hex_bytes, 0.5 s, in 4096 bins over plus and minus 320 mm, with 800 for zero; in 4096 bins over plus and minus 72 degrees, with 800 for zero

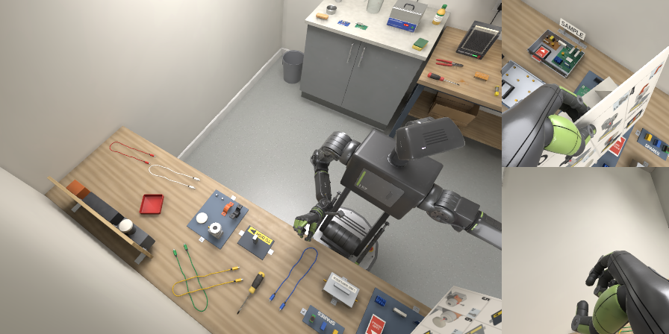R 155 1166 356, -38 19 -90, -57 -82 7, 13, tips 17 27 106, 18 67 107, 6 43 74, -10 40 66, -21 39 60. L 622 960 -56, -65 71 26, -22 -50 84, 0, tips 19 -43 121, 24 -57 124, 6 -53 122, -10 -44 57, -22 -42 51. Base. Camera 1364, -5 85 53, 100 5 0

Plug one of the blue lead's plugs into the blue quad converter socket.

8037FF801800800800DCA8008008008008008008008008008008008008008008007FE7FF7FE800800800FFF80080080080080080080080080080080080080080080081B9F886C
